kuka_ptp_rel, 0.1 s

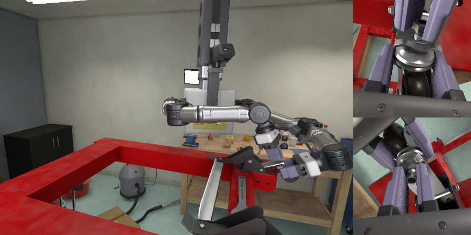R joints 94 3 -85 70 -87 71 -157, 595 134 1333, 15 39 -91, 71 -68 -18, 14. L joints 80 36 -82 63 147 -84 -89, 606 162 1284, -32 -85 -42, -93 36 0, 44. Torso joints 648. Base. Camera 1257 -275 1607, -98 6 -20, 5 100 3

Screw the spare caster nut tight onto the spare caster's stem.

R: PTP_REL {A1 -0.06, A2 -0.09, A3 -0.15, A4 -0.07, A5 -0.11, A6 -0.13, A7 5.51}
R: GRIP(0.0)
L: GRIP(33.7)
